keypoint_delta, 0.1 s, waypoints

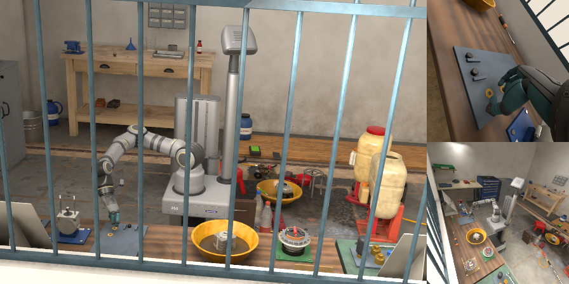R -333 967 1616, 0 100 0, 47 0 -88, 16, tips 14 19 90, 14 59 91, 5 37 63. Base. Camera 1796, 2 35 94, 100 -5 0

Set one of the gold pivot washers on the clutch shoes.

R502512500497501503501500495t500501499i500500500m500500500 B500500501
